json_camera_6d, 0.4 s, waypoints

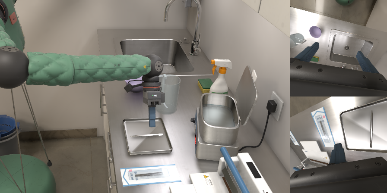R 26 99 1343, 2 100 9, -16 -8 98, 0. L -119 -509 1725, -6 86 51, -16 -51 84, 110. Camera 1797, 5 -86 -51
{"right": {"position": [0.026, 0.099, 1.343], "rotation": [-0.986, 0.034, -0.162, -0.164, -0.081, 0.983], "gripper": 0.000}, "left": {"position": [-0.119, -0.509, 1.725], "rotation": [-0.986, 0.032, -0.163, -0.156, -0.515, 0.843], "gripper": 0.110}}

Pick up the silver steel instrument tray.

{"right": {"position": [0.026, 0.110, 1.345], "rotation": [-0.986, 0.037, -0.161, -0.165, -0.156, 0.974], "gripper": 0.015}, "left": {"position": [-0.120, -0.510, 1.725], "rotation": [-0.986, 0.033, -0.162, -0.156, -0.514, 0.843], "gripper": 0.110}}
